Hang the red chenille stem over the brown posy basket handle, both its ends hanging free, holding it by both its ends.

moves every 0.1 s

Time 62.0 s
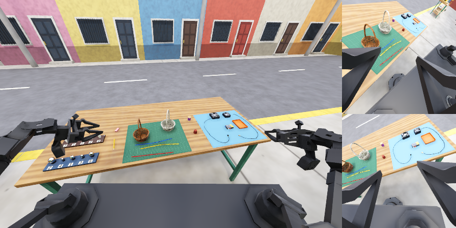C535 R621594347486555582599507512066 L420591349567550555568487428066

R500496501501500500466 L501495500501500499466
R493498503501498499500 L502498502501501500500
R483502506500494498500 L504504505501502501500
R468509510500489497500 L507512509501504503500
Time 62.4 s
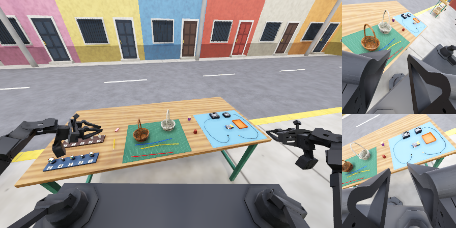C535 R619595348485555582599506514032 L421592350567550554568488427032

R456515513499484496500 L509520512500506504500
R447520516500481495500 L511526514500508505500
R441523519500478494500 L512530516499508506500
R436525521500477494500 L513533517499509506500
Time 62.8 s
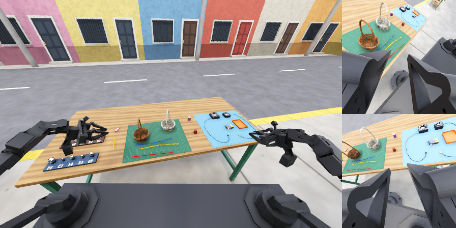C535 R602602353470558576594503534032 L424600354568555548562491422032

R434527521500476494500 L514534517499509507500
R433527520500477494500 L514535517499509507500
R434528519499477495500 L514534517499509507500
R434528519499477495500 L514534517499509507500
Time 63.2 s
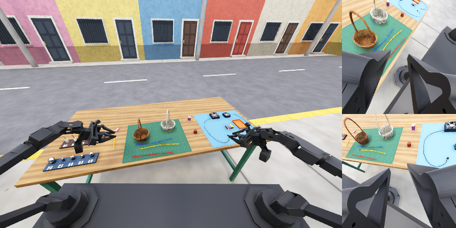C535 R581612359456562565582498558032 L428612359568561540554495416032

R435528520499477495500 L513534517499509507500
R434525521500478497500 L512535517499509506500
R433523522500478498500 L512536516499509506500
R432523521500478498500 L512537516499509506500
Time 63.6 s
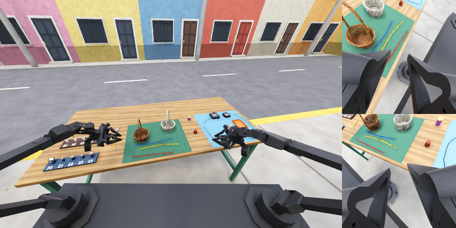C535 R561623365445567550564494577032 L431624365566567532546497411032

R431523521499478498500 L512538515499509506500
R431523521499478498500 L512537515499509506500
R432524521499478498500 L511536514499509506500
R432526521499477498500 L511535514500509506500
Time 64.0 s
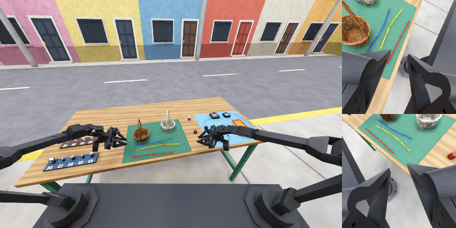C535 R541634371438571534542493591032 L434638368564574523537498407032

R433527521498477498500 L512534515500509506500
R434529520498477498500 L512534516501509506500
R435530519498477498500 L511534515500509506500
R437533517499477498500 L510533514501509506500
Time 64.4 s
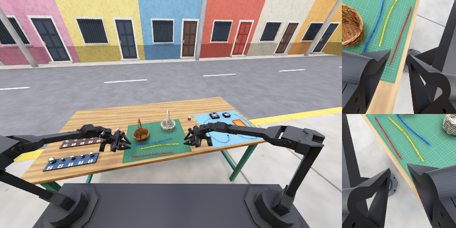C535 R524645377435574517520495598032 L436650371560578517528499404032

R440537517499477497500 L508534513501509506500
R447540515499478497500 L507533512501509506500
R457540512500479498500 L505530510501509506500
R467535509500482499500 L504525508501507505500
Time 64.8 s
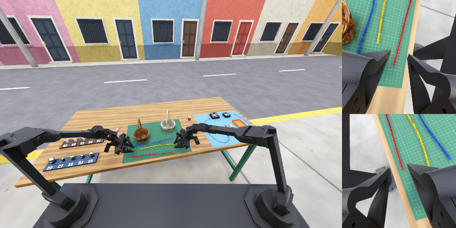C535 R508660381437578499496498600032 L438662373556583510519499402032

R478525506501486500500 L504518506501506504500
R486514504501491500500 L504511505
hold
hold
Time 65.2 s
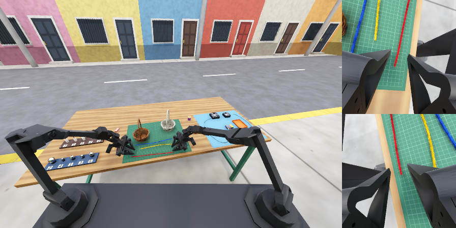C535 R504671382440579490484500599032 L438669374552585506515498401032

hold
R493489502
R493492502502499503494 L502498505503501499494
R494499502 L500506504503501500500
R494506502 L497514502
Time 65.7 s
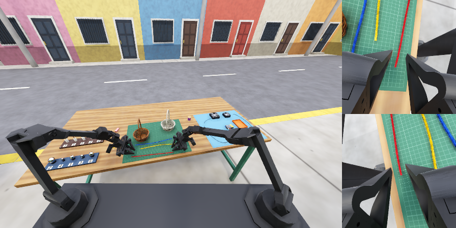C535 R504671382440579490483500599026 L438669374552585507513500401026

R495513501502500503500 L495522498502500501500
R496517501 L494525497501500502500
R498517500 L494523499
R498513499 L495518500501499501500
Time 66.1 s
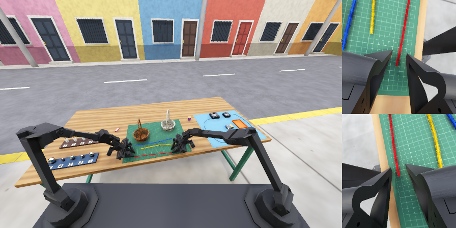C535 R503678383439578491483498599026 L437677373551586507512501401026

R498507500 L497513502
R498504500501500502500 L498508502
L499504503501499500500
R498504499501500501474 L499502502501499500474
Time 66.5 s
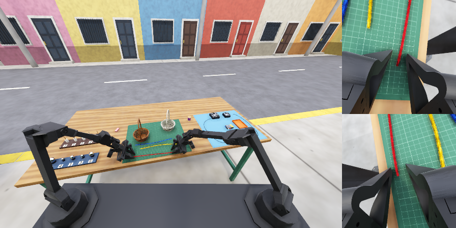C535 R503679383437577491483498599027 L436680373551586508512502401027

hold
L498502505
hold
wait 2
R496493499501501502500 L499492506502498498500
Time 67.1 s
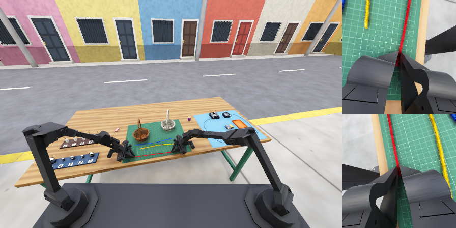C535 R503678382437577491483498598005 L436679371551586508512501401005

R494481499500501506500 L499480507503498495500
R490468500501502512500 L499467508505497489500
R486455501503502518500 L499455508507497483500
R480443504506504523500 L498451509509498480500
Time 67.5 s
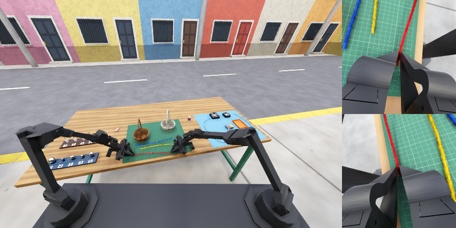C535 R502677381431572490484498599005 L436674373558581510513503401005

R476437507508507524500 L498451511510498479500
R468439508510511521500 L499452515511499483500
R458442506512513517500 L502454518512500487500
R445445501514513512500 L506458521512502493500
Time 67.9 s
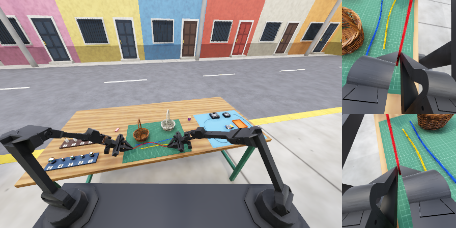C535 R495665384418557503496487599005 L435662376572568517515509402005

R436448497515513507500 L510460524513504497500
R429449500516513505500 L511464525513505499500
R429456503516512503500 L512468523512505500500
R435468507515510502500 L509473519511505500500
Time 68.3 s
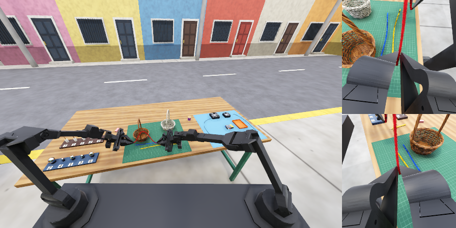C535 R475655384418553523511476596005 L437654382573565521511518402005

R442474509514508501500 L505476517510504500500
R452476511513505502500 L501480515
R463478511 L498483514
R475479509508500502500
